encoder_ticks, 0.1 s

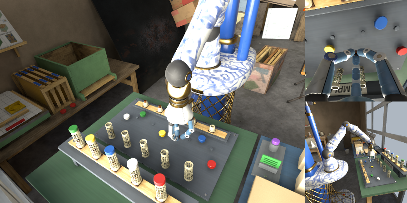R joints -35 42 -30 99 27 46 -60, 530 105 49, 0 0 -100, 62 79 0, 7, tips 0 -12 146, 10 6 146, -9 5 147. Torso joints 519. Base. Camera 946 337 566, -62 -50 -60, -57 82 -9
1654,2523,1708,3180,2357,2572,1365,7,0,-12,146,10,6,146,-9,5,147,519,0,0,2048

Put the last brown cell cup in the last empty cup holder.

1576,2465,1703,3269,2343,2541,1422,0,0,-8,144,3,2,142,-1,1,143,519,0,0,2048
